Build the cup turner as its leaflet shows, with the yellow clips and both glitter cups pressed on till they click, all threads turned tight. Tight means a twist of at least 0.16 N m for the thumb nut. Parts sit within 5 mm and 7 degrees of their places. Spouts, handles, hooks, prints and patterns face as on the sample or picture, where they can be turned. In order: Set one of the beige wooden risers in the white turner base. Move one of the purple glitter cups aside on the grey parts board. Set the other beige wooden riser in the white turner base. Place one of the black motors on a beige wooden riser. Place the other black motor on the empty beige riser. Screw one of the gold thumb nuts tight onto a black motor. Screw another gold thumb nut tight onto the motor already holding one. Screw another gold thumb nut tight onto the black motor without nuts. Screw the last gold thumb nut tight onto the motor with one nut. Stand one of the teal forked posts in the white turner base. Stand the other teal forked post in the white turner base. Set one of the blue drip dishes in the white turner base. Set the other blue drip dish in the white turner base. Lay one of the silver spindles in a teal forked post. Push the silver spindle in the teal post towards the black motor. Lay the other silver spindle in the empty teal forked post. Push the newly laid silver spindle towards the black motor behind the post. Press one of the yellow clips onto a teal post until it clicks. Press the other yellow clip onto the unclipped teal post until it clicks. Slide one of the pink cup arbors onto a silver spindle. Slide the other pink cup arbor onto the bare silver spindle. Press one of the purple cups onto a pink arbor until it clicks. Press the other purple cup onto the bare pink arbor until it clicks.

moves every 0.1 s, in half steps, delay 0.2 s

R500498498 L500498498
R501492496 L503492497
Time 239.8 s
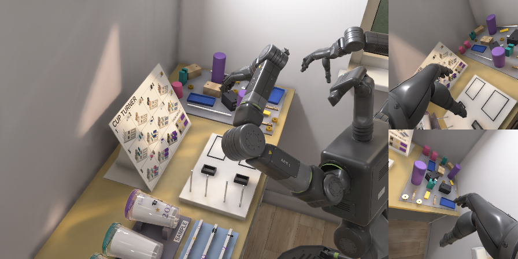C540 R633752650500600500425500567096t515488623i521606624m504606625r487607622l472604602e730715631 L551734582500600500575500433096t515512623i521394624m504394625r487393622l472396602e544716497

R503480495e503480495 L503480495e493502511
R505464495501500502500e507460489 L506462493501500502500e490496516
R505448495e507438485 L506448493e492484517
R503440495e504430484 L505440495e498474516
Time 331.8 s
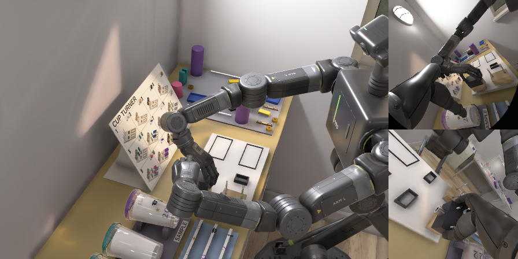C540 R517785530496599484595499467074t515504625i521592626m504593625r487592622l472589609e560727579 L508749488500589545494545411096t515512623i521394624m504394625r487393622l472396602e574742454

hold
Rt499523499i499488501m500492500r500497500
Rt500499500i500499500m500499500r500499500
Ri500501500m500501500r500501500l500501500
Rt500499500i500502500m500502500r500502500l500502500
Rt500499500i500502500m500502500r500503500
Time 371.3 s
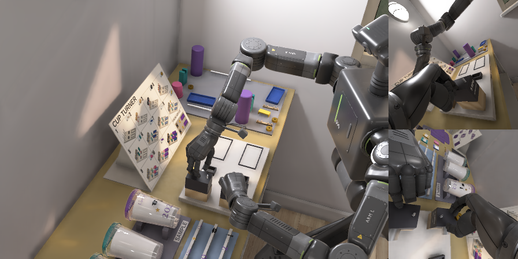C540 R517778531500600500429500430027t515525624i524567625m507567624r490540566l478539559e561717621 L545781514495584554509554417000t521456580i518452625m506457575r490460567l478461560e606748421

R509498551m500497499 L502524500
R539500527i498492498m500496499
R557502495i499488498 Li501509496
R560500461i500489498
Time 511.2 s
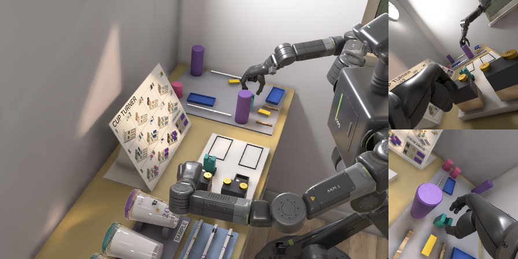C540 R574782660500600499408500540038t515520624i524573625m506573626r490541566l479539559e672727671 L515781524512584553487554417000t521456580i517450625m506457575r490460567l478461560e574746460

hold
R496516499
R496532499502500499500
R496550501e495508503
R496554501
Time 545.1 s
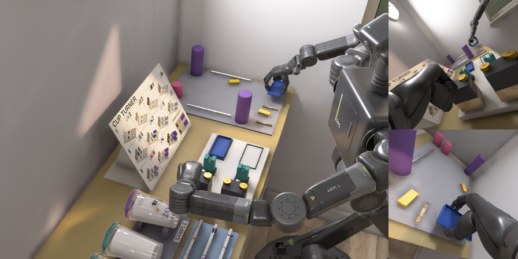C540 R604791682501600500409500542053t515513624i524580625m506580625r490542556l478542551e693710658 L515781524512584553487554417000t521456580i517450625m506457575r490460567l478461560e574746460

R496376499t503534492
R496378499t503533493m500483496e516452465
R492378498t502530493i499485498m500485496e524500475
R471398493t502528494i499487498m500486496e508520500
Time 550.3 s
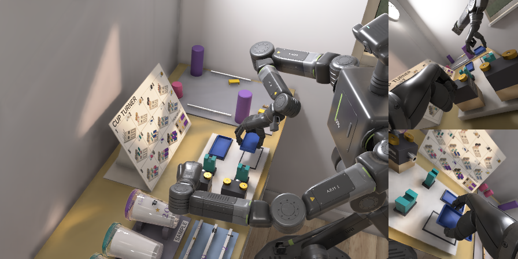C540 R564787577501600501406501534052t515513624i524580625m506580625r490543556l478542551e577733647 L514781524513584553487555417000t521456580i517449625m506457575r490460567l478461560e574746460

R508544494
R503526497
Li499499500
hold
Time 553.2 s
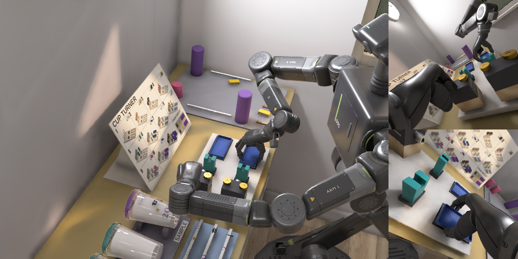C540 R566800576502600502406501534052t515512624i524580625m506580625r490543556l478542551e578743643 L514781524513584553487555417000t521456580i517449625m506457575r490460567l478461560e574746460

hold
R500498500
hold
hold
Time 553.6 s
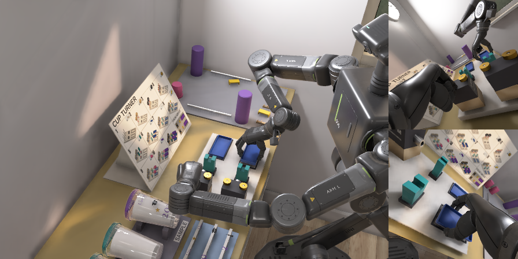C540 R566798576502600502406501534052t515512624i524580625m506580625r490543556l478542551e577741643 L514781524513584553487555417000t521456580i517449625m506457575r490460567l478461560e574746460

R498504501501500504500
R497508503503500507500
R497510503504500507500
R497510503505500505500
R498508501
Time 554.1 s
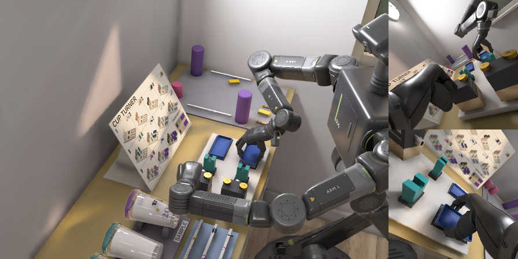C540 R566799576500600503406498534052t515512624i524580625m506580625r490543556l478542551e577742643 L514781524513584553487555417000t521456580i517449625m506457575r490460567l478461560e574746460

R498508501
R500504498
R501502496
R501500494 Li500499500
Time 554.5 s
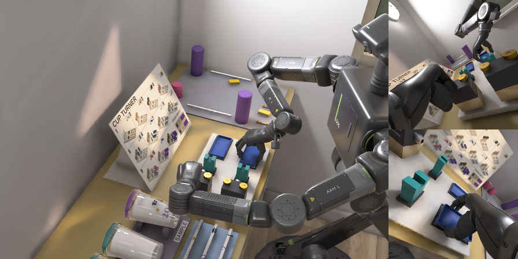C540 R566800576498600505406496534052t515512624i524580625m506580625r490543556l478542551e577743642 L514781524513584553487555417000t521456580i517449625m506457575r490460567l478461560e574746460

R501502496499500498500
R499504498497500497500
R498504501493500494500
R498504501493500494500
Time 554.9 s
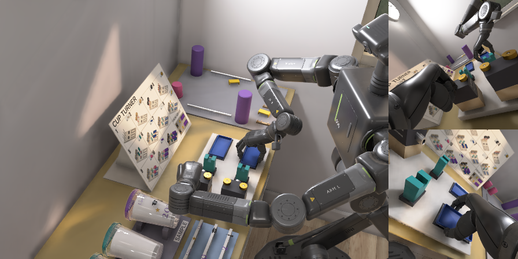C540 R566801575498600505406497534052t515513624i524580625m506580625r490543556l478542551e576744641 L514781524513584553487555417000t521456580i517449625m506457575r490460567l478461560e574746460

R497506503495500495500
hold
hold
hold
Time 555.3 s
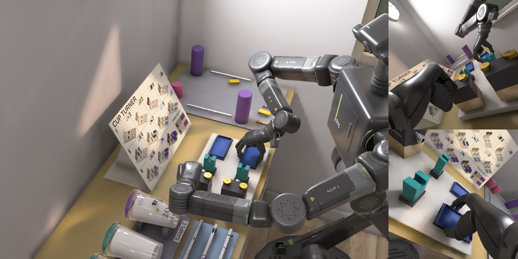C540 R566801575501600501406500534052t515512624i524579625m506580625r490543556l478542551e578743643 L514781524512584553487555417000t521456580i517449625m506457575r490460567l478461560e574746460

R498498501
R498490501
R498484501
R497482503499500498500t501529494i498487499m500487497
R498486501
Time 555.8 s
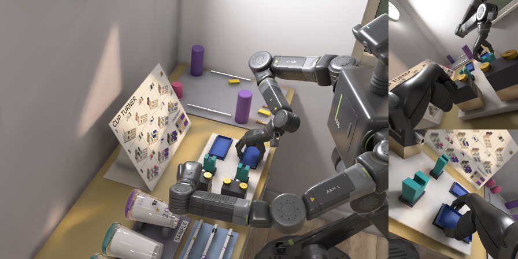C540 R566800576501600501406501534052t515512624i524580625m506580625r490543556l478542551e578743644 L514781524513584553487555417000t521456580i517449625m506457575r490460567l478461560e574746460

hold
hold
hold
R498502500497500497500
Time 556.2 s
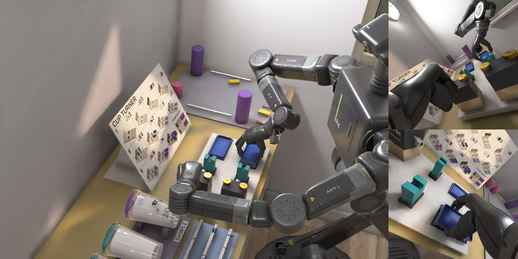C540 R566798576502600500406502534052t515513624i523580626m506580625r490543556l478542551e578741645 L514781524513584553487555417000t521456580i517449625m506457575r490460567l478461560e574746460

R499506498491500496500
R499508498491500494500t502527494i499487498 Li499499500
R499508498493500496500
R498508500
hold
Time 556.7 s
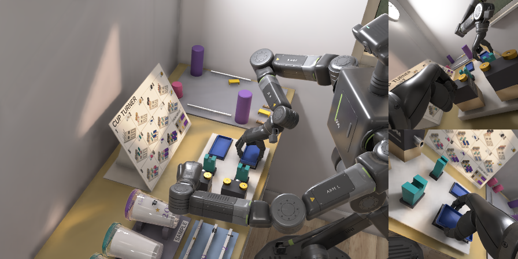C540 R566799575504600496406505534052t515513624i523580626m506580625r490543556l478542551e579741646 L514781524513584553487555417000t521456580i517449625m506457575r490460567l478461560e574746460

R499504504
R497502505t502526495i499488498m499487497
R497502505e500492502
R497502503502500500500
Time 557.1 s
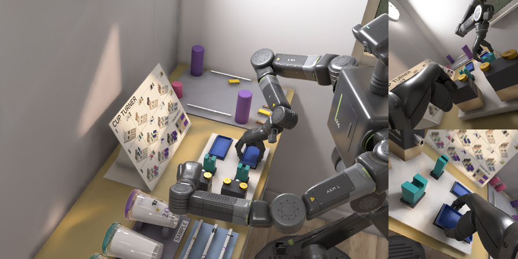C540 R566800575505600495406506534052t515513624i523580625m506580625r490543556l478542551e580742647 L514781524513584553487555417000t521456580i517449625m506457575r490460567l478461560e574746460

R498504501505500503500
R498506500507500506500
R500506498
R500508498503500503500
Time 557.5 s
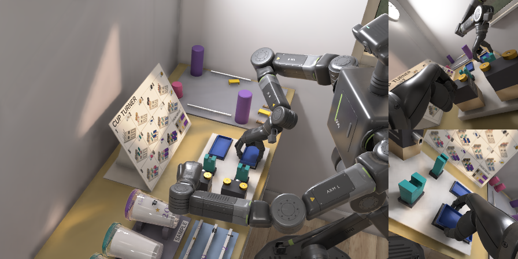C540 R566800576504600496406505534052t515513624i523580625m506580625r490543556l478542551e580741647 L514781524513584553487555417000t521456580i517449625m506457575r490460567l478461560e574746460

hold
R500506498502500500500
Rt502528495
hold
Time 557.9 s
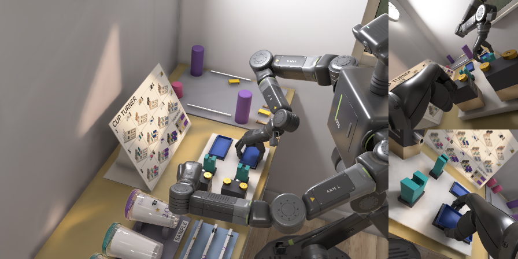C540 R566801576501600499406501534052t515512624i523580625m505580625r490543556l478542551e579742645 L514781524512584553487555417000t521456580i517449625m506457575r490460567l478461560e574746460

hold
R498500500500500500500
hold
hold
hold
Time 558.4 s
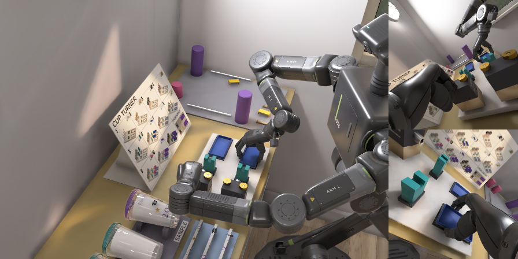C540 R566801576500600500406500534052t515513624i523580625m505580625r490543556l478542551e578743644 L514781524512584553487555417000t521456580i517449625m506457575r490460567l478461560e574746460

Rt501525496m500488498
R498502501t500511499i500495500m500495499
R500504502499500498500t500499500i500501500m500501500
Li499500499
Rt500499500i500502500m500502500
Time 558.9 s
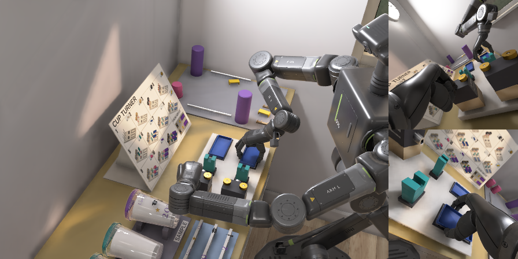C540 R566801576500600500406500534053t515512624i523580625m506580625r490543556l478542551e578743644 L514781524512584553487555417000t521456580i517449625m506457575r490460567l478461560e574746460

Rt500499500i500502500m500503501
R498504501t500497500i500504500m500505501
Rt500491500i500509500m500512501r500500503l501498502
Ri500507500m500515501r500499504l500499503
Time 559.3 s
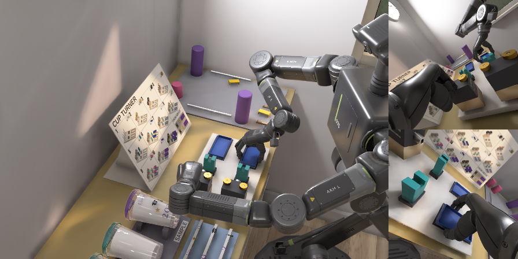C540 R566801576501600500406501534057t515509624i523582625m506581624r490543556l478542551e579743645 L514781524512584553487555417000t521456580i517449625m506457575r490460567l478461560e574746460

Rt500496500m501511501r500498507l501498506
Rm501501500r500499504l500499504
Rm500497500r500500504
Rt500501500m500496500r500500502l500500502
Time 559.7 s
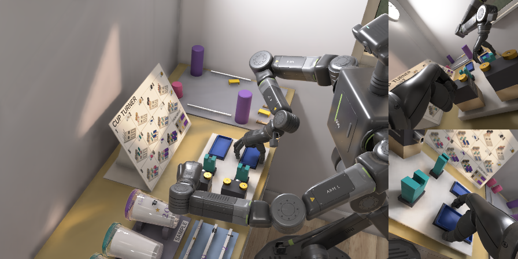C540 R566802576501600500406501534075t515502624i523590625m506594625r490541561l478540555e579743645 L514781524513584553487555417000t521456580i517450625m506457575r490460567l478461560e574746460

Rr500500502
Rr500500502
Rl501500501
Rr500499501 Li499499500
Rr500499501l501500501
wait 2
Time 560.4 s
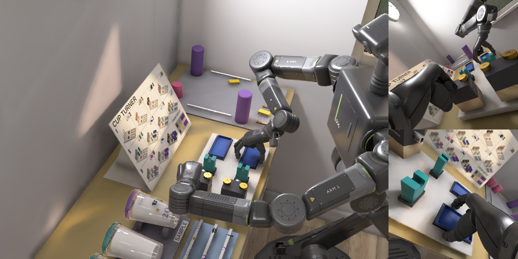C540 R566802576501600500406501534072t514503624i523590625m506590626r490540566l479539559e579743645 L514781524513584553487555417000t521456580i517449625m506457575r490460567l478461560e574746460

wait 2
R498496500
R500482500
R498468500
R498462500
R498466501
R498478501
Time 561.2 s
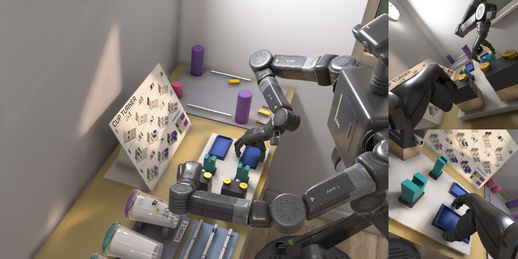C540 R566799576501600500406501534072t514503624i523590625m506590626r490540566l479539559e578742645 L514781524513584553487555417000t521456580i517449625m506457575r490460567l478461560e574746460

hold
hold
hold
Ri500501500
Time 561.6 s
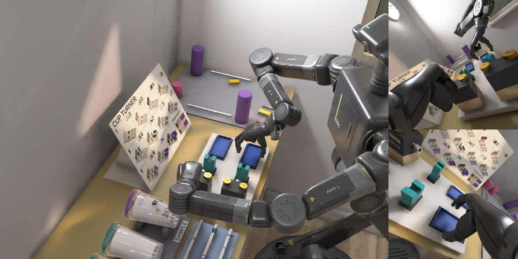C540 R566794576501600499406501534072t514503624i523590625m506590626r490540566l479539559e578740645 L514781524513584553487555417000t521456580i517449625m506457575r490460567l478461560e574746460

R500500500t501498500i499504500m499492498
Rt501493500i496509500m499470486
Rt500488499i493513499m499458468
Rt500487499i493511499m500464456
hold
Ri498502499
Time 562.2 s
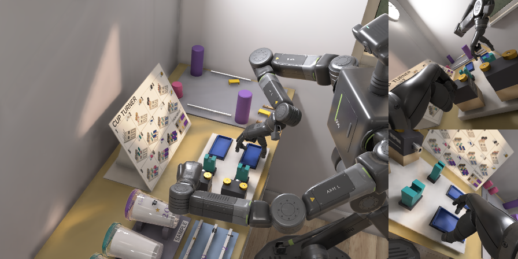C540 R566794576501600500406501534069t515496624i520599625m505562612r490540566l479539559e578740645 L514781524513584553487555417000t521456580i517449625m506457575r490460567l478461560e574746460

Rm501498493
Rm501500495
hold
hold
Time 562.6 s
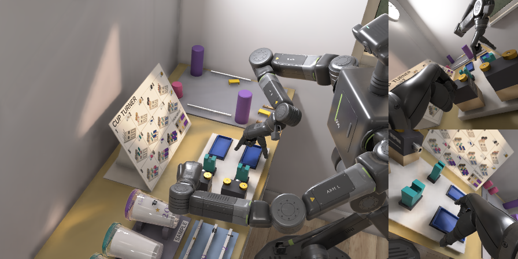C540 R566794576501600500406501534070t515488623i515603625m506543578r490540566l479539559e578740645 L514781524513584553487555417000t521456580i517449625m506457575r490460567l478461560e574746460

hold
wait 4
R486500515500508498500t500508502i500497501
R474502533500518498500t500513502i500491501
R458504558500530500500t500515500i500488500e524480536
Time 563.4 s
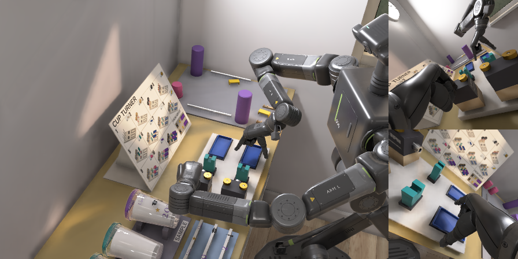C540 R566794576501600500406501534070t515488623i515603625m506544574r490540566l479539559e578740645 L514781524513584553487555417000t521456580i517449625m506457575r490460567l478461560e574746460

R448504574500536500500t500511497i500490498 Li500499500
R439504585500540500500t500509492i500491491
R437504586500542500500t500511485i500489483
R437506586500544500500t501510485i501489484
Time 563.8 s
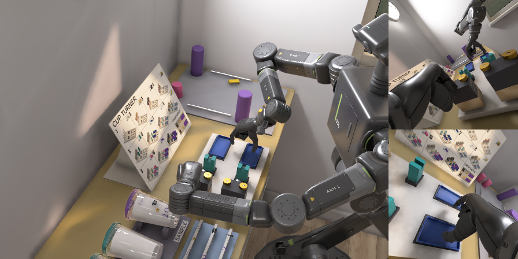C540 R558795587502600499415502552047t515505623i515589625m506544574r490540566l479539559e582737651 L514781524513584553487555417000t521456580i517449625m506457575r490460567l478461560e574746460

R439506585502544500500t501511489i501490490
R441504585502544500500t501512495i501490497e516484518
R441504585501544502500i501495500
R448504582500542502500t500503499i500495500
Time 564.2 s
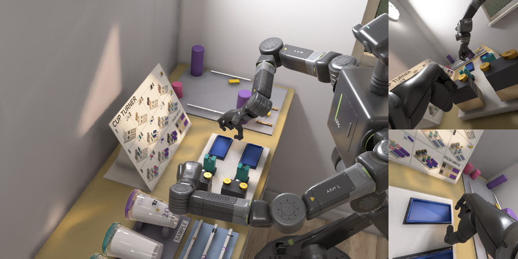C540 R547796603502600499433502574026t516518607i516575608m506544574r490540566l479539559e588734658 L514781524513584553487555417000t521456580i517449625m506457575r490460567l478461560e574746460

R457506578500542500500i500497500
R469506573500542500500t500499500i500497500
R478504569502542500500t500501500
R487504567502542500500t501504500
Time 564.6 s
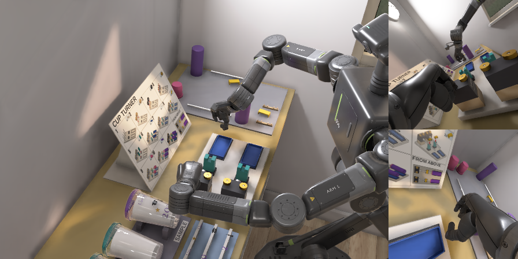C540 R538797619501600499456502590017t516523606i517568608m506544574r490540566l479539559e591732660 L514781524513584553487555417000t521456580i517449625m506457575r490460567l478461560e574746460

R495504565502544500500i501496498m500500499r500500499 Li499499500
R500506564502544500500t500501500i500499500m499500500r500500501e508494508
R502506562500544500500t500502499i500497499r500500499
R502504562500542500500t500500501i500502501m500500501r500500501
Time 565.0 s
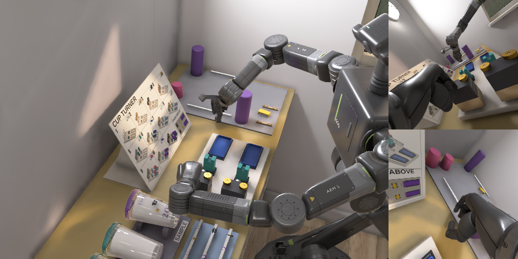C540 R536798631500600499483501599013t517527606i518566607m506544574r490540566l479539559e592733662 L514781524513584553487555417000t521456580i517449625m506457575r490460567l478461560e574746460

R502504562500542500500
R502504562502542500500t500499501
R503506558502542500500
R501504548500534500500 Li499498500
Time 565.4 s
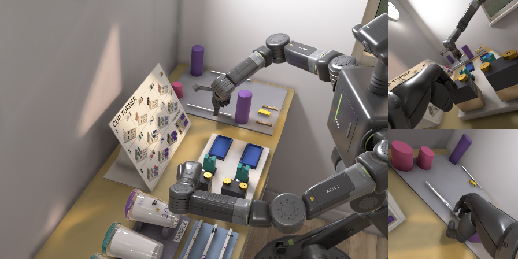C540 R536799644500600499512501599013t517527607i518567608m506544574r490540566l479539559e594732663 L514781524513584553487555417000t521456580i517450625m506457575r490460567l478461560e574746460

R500504535500526500500
R499502520
hold
hold
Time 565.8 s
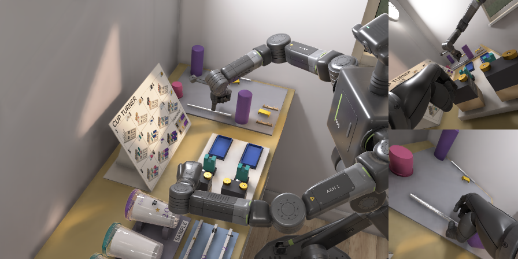C540 R537800652499600499533501595014t517527607i518567608m506544575r490540567l479539559e595732664 L514781524513584553487555417000t521456580i517450625m506457575r490460567l478461560e574746460

R499500498500500498500
hold
hold
hold
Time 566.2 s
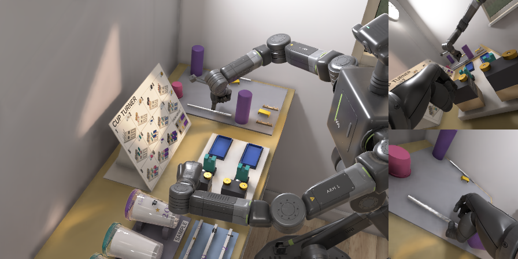C540 R537800653500600500533500594014t517527607i518567608m506544575r490540567l479539559e595733664 L514781524513584553487555417000t521456580i517450625m506457575r490460567l478461560e574746460

hold
hold
R497498497
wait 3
R500510500 Li499498500
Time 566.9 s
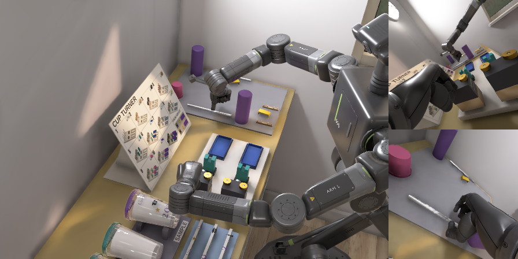C540 R537800653500600500533500594014t517527607i518567608m506544575r490540567l479539559e595733663 L514781524513584553487555417000t521456580i517449625m506457575r490460567l478461560e574746460

R502522500
R502536500
R502540499
R500538498
R500530500502500500500
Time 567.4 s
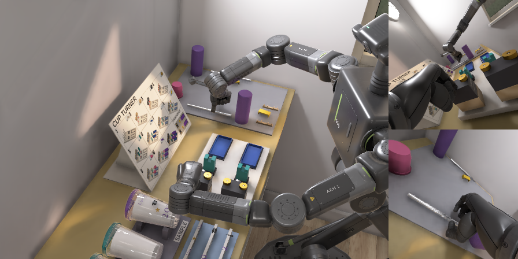C540 R537803653500600500533500594014t517527607i518567608m506544575r490540567l479539559e595734663 L514781524513584553487555417000t521456580i517449625m506457575r490460567l478461560e574746460

R498516500
hold
hold
Li499497500
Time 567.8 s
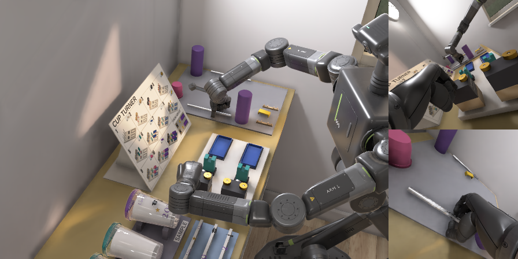C540 R537809653500600500533500594014t517527607i518567608m506544575r490540567l479539559e594737662 L514781524513584553487555417000t521456580i517449625m506457575r490460567l478461560e574746460

hold
R498500500
R498502500
Rt500505500i500495500
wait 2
R500502500i500495500
Ri501495500
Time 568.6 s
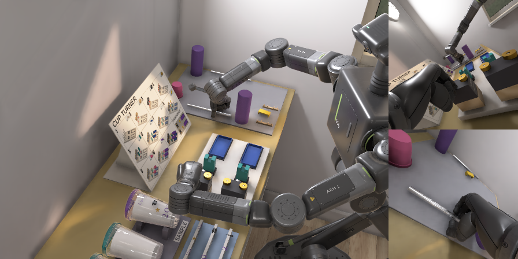C540 R537810653500600500533500594008t517530607i518563608m506544575r490540567l479539559e594737662 L514781524513584553487555417000t521456580i517449625m506457575r490460567l478461560e574746460

Rt500502499
Rt500503499i500495500 Li499498500
Rt500504500i500495500
hold
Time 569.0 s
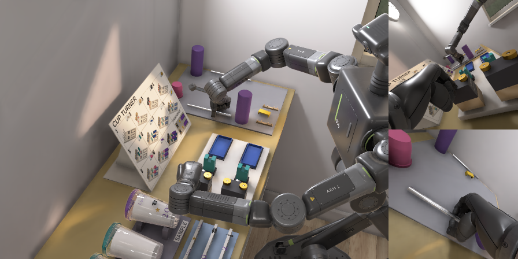C540 R537810653500600500533500594004t517532606i519559608m506544575r490540567l479539559e594737662 L514781524513584553487555417000t521456580i517449625m506457575r490460567l478461560e574746460

Rt501503498i501497498m500500499r500500499
Rt502512493i503489493m500500497r500500497l500500498
Rt503519487i504482487
Rt503520488i503481487m500500497r500500497l501500497
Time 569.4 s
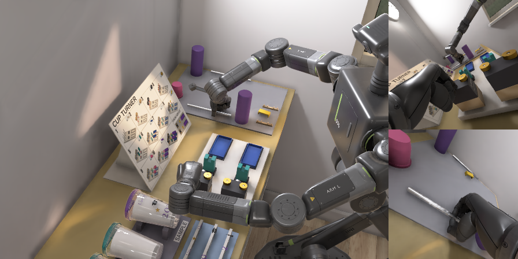C540 R537810653500600501533499594001t517534606i519557608m506544574r490540566l479539559e594737662 L514781524513584553487555417000t521456580i517449625m506457575r490460567l478461560e574746460

Rt503520488i501481487m500500497r500500497
Rm500500497r500500497l501500498 Li500499500
Rm500500497r500500497l500500498
Rm500500497r500500497l500500498
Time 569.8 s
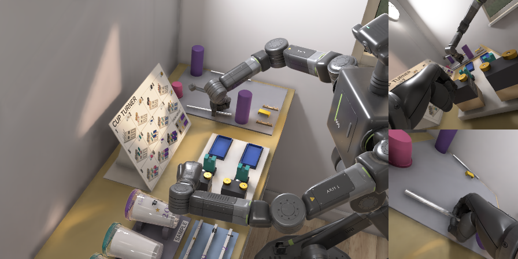C540 R537810653500600500533500594000t517536604i519556607m506544570r490540562l479540556e594737662 L514781524513584553487555417000t521456580i517449625m506457575r490460567l478461560e574746459

R498496500
R500478500m500500497r500501497l500501498
R500454500
R499420498m500500497l500501498
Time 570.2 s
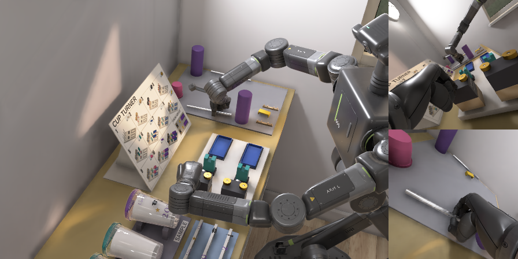C540 R537809653500600501533499594000t517537605i519556607m506544567r490540559l479540554e594737662 L514781524513584553487555417000t521456580i517449625m506457575r490460567l478461560e574746460

R495396495500496500500 Li499498500
R489382485500490500500i505480485m500501498r500501499l500501499 Li499498500
R484384472500480500500e495460505
R473398455500472500500e482458496
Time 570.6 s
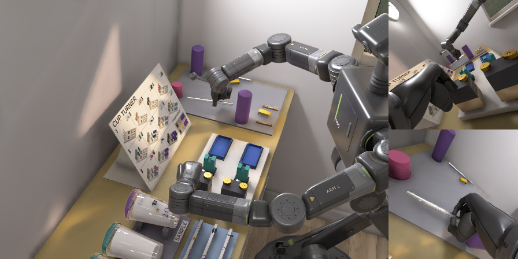C540 R537794652500600500532500595000t517536605i519556607m507544564r490541557l478541552e596732664 L514781524513584553487555417000t521456580i517450625m506457575r490460567l478461560e574746460

R468414443500462500500r499501499e472458487
R463432436500458498500e467458482
R463442436500458498500e471460483
R462448434500458500500e468452478
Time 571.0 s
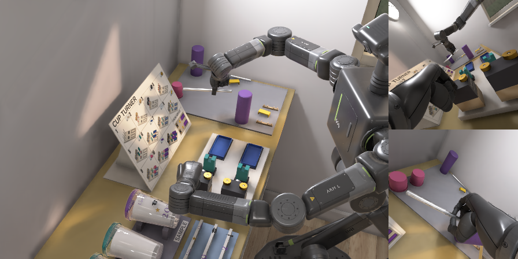C540 R532775644500600500512500599000t517536605i519556607m506545563r490542556l478542551e593725664 L514781524513584553487555417000t521456580i517450625m506457575r490460567l478461560e574746460

R464448434500458500500e472446479
R468448433500456500500e476446480
R475448433498456500500e480460481
R483448430498458500500e482472481
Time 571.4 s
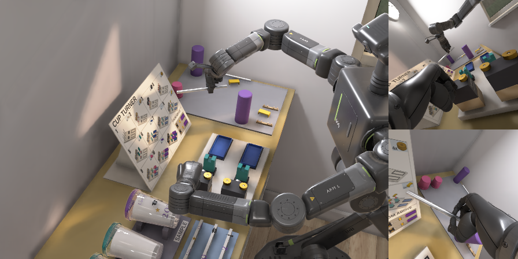C540 R526765631500600500485500599000t517536605i519556607m506545563r490542556l478542551e588716660 L514781524513584553487555417000t521456580i517449625m506457575r490460567l478461560e574746460

R486448427498458500500e482476481
R492448426500458500500e484462482
R499450426500458500500e488458481
R505448423500458500500e488462481
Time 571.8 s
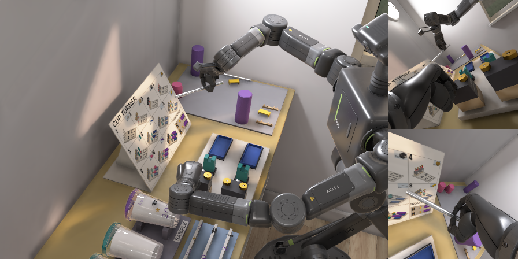C540 R523755618500600500457500590000t517536605i519556607m506545563r490542556l478542551e584709656 L514781524513584553487555417000t521456580i517449625m506457575r490460567l478461560e574746460

R512452421500458500500e488470481
R517448416498456500500 L503526503
R519448416498458500500
R524446415500458500500
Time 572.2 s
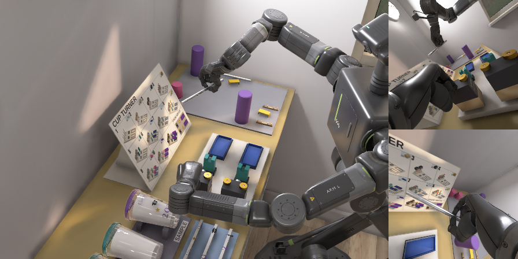C540 R524746603500600500434500575000t517536605i519556607m506545563r490542556l478542551e581702652 L514781524513584553487555417000t521456580i517449625m506457575r490460567l478461560e574746460

R526452416500458500500
R525460418500458500500
R522478423498462500500e485480474
R517510436498468500500
